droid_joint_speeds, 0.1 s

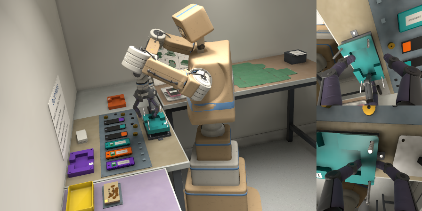R joints 118 -6 -108 98 -61 23 -95, 322 0 54, -4 8 -100, 36 -93 -9, 25, tips 0 -22 146, 0 19 145. L joints 132 25 -106 126 -65 27 18, 308 152 128, 1 -8 -100, 100 7 0, 60, tips 0 39 147, 0 -38 148. Torso joints 398. Base. Camera -118 1620 810, 22 -89 -39, -97 -19 -12

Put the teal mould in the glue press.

[-0.05, -0.02, -0.04, -0.01, 0.02, -0.05, 0.00, 0.92, 0.000, 0.000, 0.000, 0.000, 0.000, 0.000, 0.02, 0.00, 0.01, -0.01, -0.01, 0.03, -0.01, 0.44, 0.000, 0.000, 0.000, 0.000, 0.000, 0.000, -0.002, 0.000, 0.000, 0.00]
